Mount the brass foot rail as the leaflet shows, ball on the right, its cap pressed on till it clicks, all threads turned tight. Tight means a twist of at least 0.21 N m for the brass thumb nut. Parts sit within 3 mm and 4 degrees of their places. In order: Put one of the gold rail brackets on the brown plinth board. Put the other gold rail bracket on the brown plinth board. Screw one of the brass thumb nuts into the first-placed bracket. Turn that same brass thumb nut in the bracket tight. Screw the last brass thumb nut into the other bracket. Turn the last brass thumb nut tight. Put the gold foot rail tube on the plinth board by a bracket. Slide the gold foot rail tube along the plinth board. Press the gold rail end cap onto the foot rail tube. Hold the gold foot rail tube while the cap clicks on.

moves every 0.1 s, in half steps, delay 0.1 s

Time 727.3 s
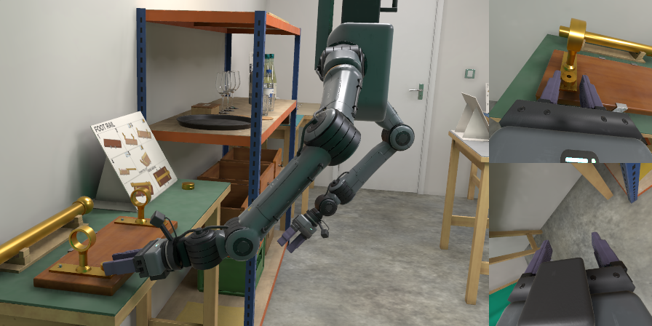C512 R545677721432572487546555570079e645572735 L430616528405526517518500598039e548544531

L432498505
L477498486
L542502472
L583502472
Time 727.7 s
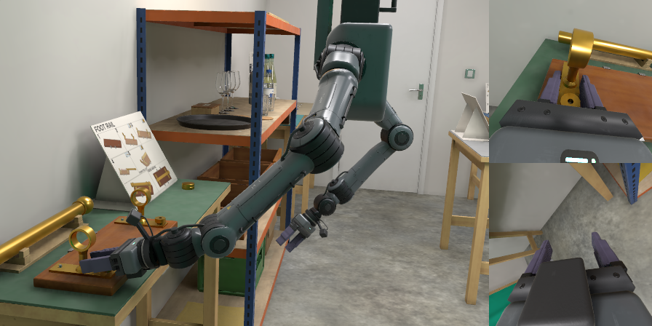C512 R544677721432572487546555570079e645572735 L424615527405525519519499598039e545547534

L571502492
L524498522
L458498532
L417500522
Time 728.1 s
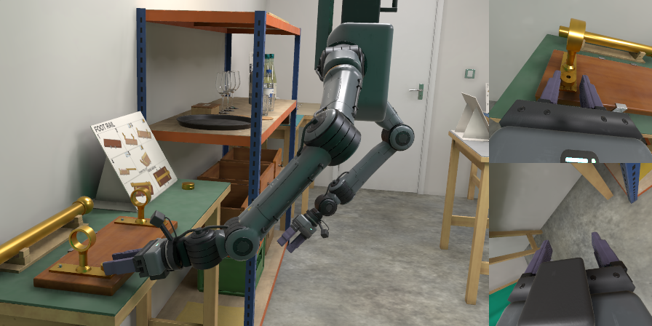C512 R545677720432572487546555570079e645572735 L430616528405526517518500598039e548544531

L430500505
L477500486
L542502472
L583502472
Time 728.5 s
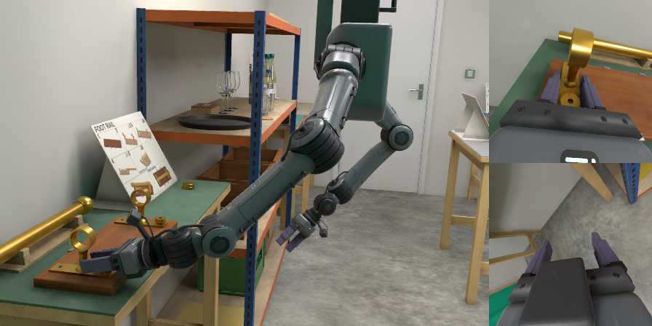C512 R544677721432572487546555570079e645572735 L424615527405526519519500598039e545547534

L569500493
L522498522
L458500532
L417500522
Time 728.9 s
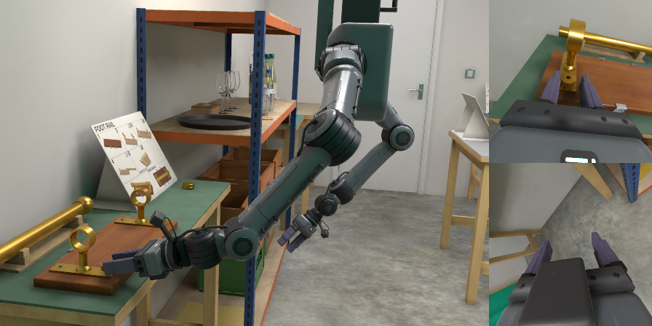C512 R545677720432572487546555570079e645572735 L432616527405526518518500598038e550543530

L432498505
L477498486
L540502473
L581502472
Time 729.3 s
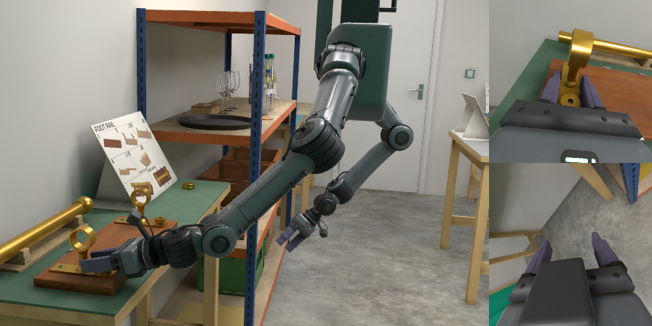C512 R544677721432572487546555570079e645572735 L424615527405526518519499598039e545547534

L569502493
L524500522500500500503
L458498532
L417500522
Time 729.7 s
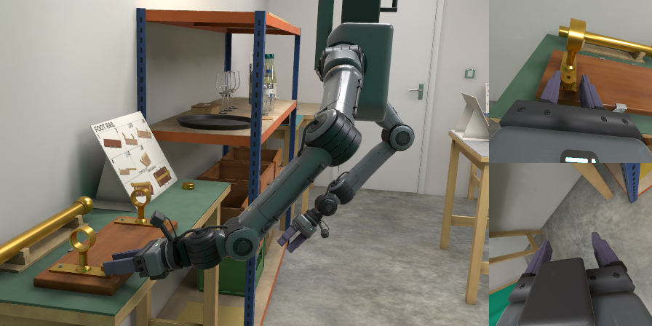C512 R545677720432572487546555570079e645572735 L430616528405526518518500598042e549544531

L432498503
L478500482
L540502468
L582502474
